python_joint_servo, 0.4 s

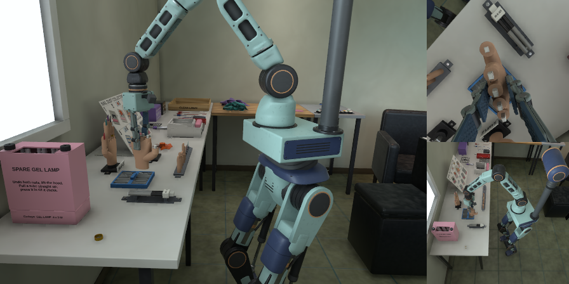R joints 14 31 -12 108 9 42 17, 460 -186 953, 0 1 -100, 75 67 0, 30. Torso joints 408. Base. Camera 544 894 1255, -30 -91 -27, -95 31 1
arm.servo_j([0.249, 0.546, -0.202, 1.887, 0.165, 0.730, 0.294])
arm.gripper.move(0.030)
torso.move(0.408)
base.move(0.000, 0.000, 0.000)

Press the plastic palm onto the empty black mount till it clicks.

arm.servo_j([0.376, 0.602, -0.284, 1.800, 0.233, 0.771, 0.366])
arm.gripper.move(0.000)
